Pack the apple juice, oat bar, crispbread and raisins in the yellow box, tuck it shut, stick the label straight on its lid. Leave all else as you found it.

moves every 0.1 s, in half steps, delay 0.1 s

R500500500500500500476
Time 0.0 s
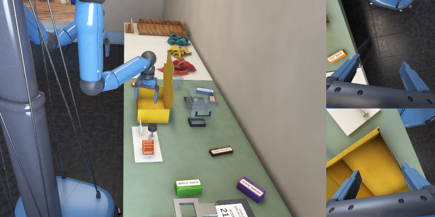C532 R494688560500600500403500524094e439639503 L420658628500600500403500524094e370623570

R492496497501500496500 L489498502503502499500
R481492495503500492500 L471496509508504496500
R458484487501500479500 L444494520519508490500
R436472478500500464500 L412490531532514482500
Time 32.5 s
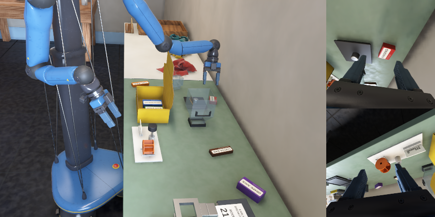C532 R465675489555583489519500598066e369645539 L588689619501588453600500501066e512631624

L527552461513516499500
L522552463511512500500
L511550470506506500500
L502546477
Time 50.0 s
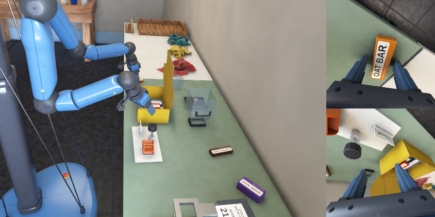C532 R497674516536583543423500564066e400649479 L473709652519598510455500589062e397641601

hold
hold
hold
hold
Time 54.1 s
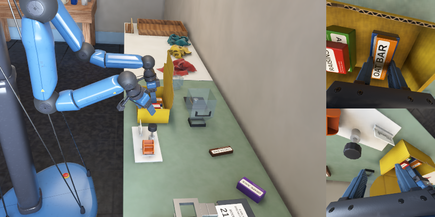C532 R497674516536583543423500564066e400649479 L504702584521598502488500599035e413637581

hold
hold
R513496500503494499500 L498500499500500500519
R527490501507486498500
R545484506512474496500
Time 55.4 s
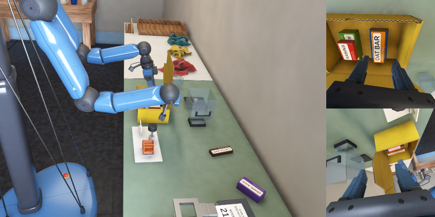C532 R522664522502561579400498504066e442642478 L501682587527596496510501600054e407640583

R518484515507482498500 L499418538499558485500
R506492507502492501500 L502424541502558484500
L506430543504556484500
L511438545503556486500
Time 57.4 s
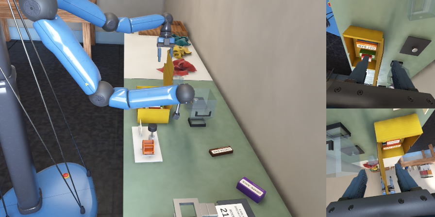C532 R526662529490556582401500488066e452636480 L516657615505590458599500512054e439605610

R495528543 L504546478
R495520530 L502534484
R497510514 L501518492
R499504504
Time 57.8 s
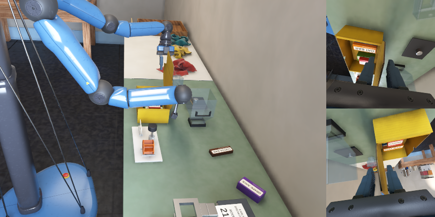C532 R525668538490556582401500488030e451637483 L517667610505590458599500512030e439606607

hold
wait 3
R500498500
hold
hold
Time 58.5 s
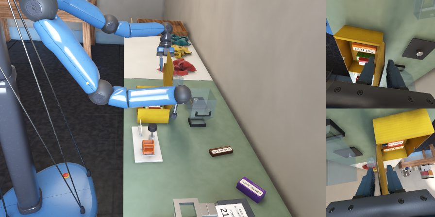C532 R525669538490556582401500488030e451637483 L517667610505590458599500512030e439606607

R498498499
hold
hold
R500500500500500500476 L498500499500500500476
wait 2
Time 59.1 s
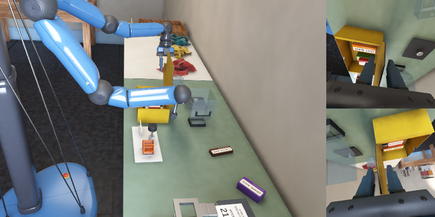C532 R525668538490556582401500488030e451637483 L516667610505590458599500512030e439607607

hold
hold
hold
hold
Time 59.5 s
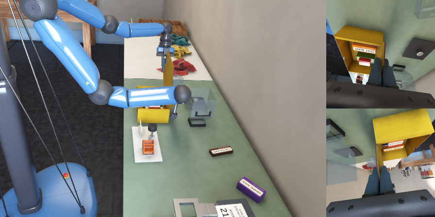C532 R525668538490556582401500488007e451637483 L516667610505590458599500512007e439607607

hold
R499498502500500500497 L500500500500500500497
hold
hold
hold
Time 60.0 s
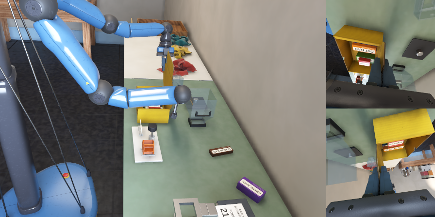C532 R525668538490556582401500488006e451637483 L517667610505590458599500512007e439606607

hold
hold
hold
R497500501500506500500 L498500499502494501500
R496500500500512500500 L496500499502488501500
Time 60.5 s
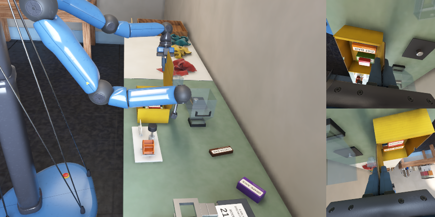C532 R525668538491556582401500489006e451637483 L517667610505590458599500513006e439606607

R492500499500522500500 L492500497501478498500
R489500500500530500500 L491500497501470498500
R487498501500534500500 L489500496500466500500
R487498501500536500500 L491500495500464500500
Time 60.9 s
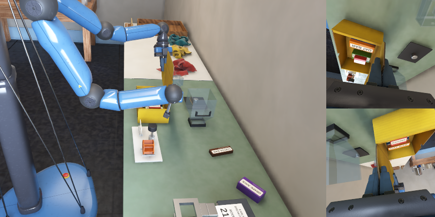C532 R524668538506556583400500507006e442641483 L515667610513590460595499531006e433615605

R489500502500538500500 L491500495500462500500
R488500504500538500500 L491500495502462501500
R490500505499538502500 L492500493502462501500
R490500505499536502500 L492500493500462500500
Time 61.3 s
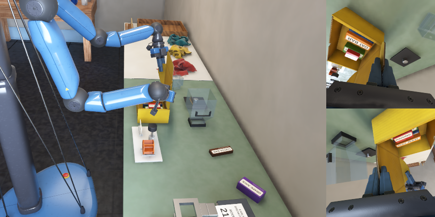C532 R521668539530556578407500535006e427647482 L513667609524590465583500556006e426624602

R489500507500536500500 L492500493500462500500
R489500507500538500500 L493500491500462500500
R489500507500538500500 L495500492500462500500
R491500507500536500500 L495500492500464500500
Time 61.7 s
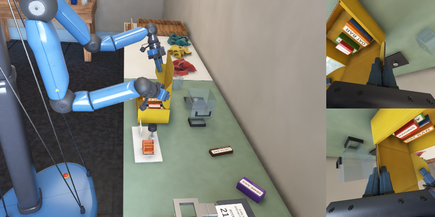C532 R519668540553556564423500564006e412649481 L511667607534590474560500580006e417632597

R491502507501536498500 L493500491501464498500
R489502507501536498500 L493500489501464496500
R488504508501534496500 L492502488500464494500
R488504508503534492500 L491502490499466491500
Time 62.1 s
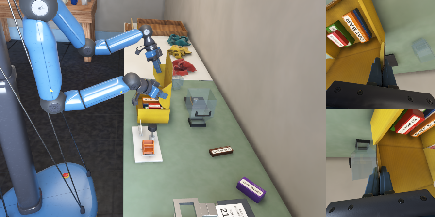C532 R517668542568554549441501581006e406649480 L510667605542590484539499592006e412636594

R488504508503532492500 L491502490499468491500
R489504507503528492500 L493502491499470491500
R489506507503526492500 L493502491499472491500
R489506507503528491500 L492504493500474489500
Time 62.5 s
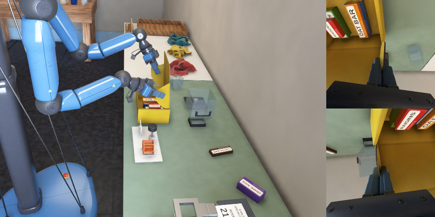C532 R515669543582548532462503593006e402649478 L508668603551586495515498599006e405640589

R489508507506528489500 L491504490498474489500
R489508507506526489500 L490506492497474486500
R487510506506524485500 L488508491498476482500
R484512503508522479500 L486510493498478478500
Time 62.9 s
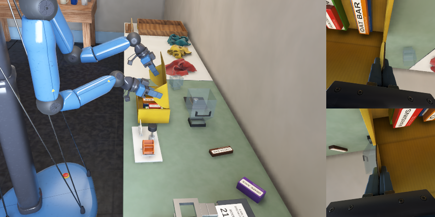C532 R512670545592536514485501599006e404649478 L505669601561579506492499600006e394645585

R483516500507514475500 L481514493500486472500
R482518498506506472500 L479516494503494469500
R480518497504500472500 L478518496505500470500
R482518496501498473500 L482518498504504472500
